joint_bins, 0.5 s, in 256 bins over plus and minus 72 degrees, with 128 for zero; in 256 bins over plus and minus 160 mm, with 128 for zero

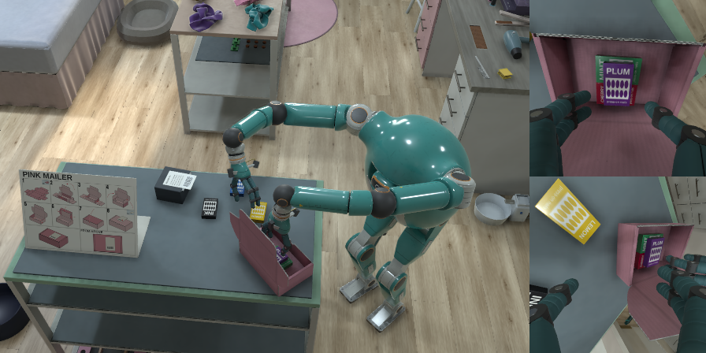R joints 88 70 -41 78 106 -85 -63, 609 -246 995, 15 51 -85, -9 86 50, 101, tips 0 -60 145, 12 58 147, -12 59 147. L joints 131 21 -98 45 113 -81 -41, 629 -44 968, 12 0 -99, 0 100 0, 68, tips 0 44 146, 12 -42 146, -12 -42 147. Torso joints 410. Base. Camera 1316 801 2467, -41 -55 -73, -80 60 0

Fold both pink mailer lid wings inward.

140 118 125 114 120 118 97 149 128 139 128 128 116 128 128 115 128 132 148 133 155 121 133 106 82 128 115 128 128 141 129 128 140 128 128 128 128 128
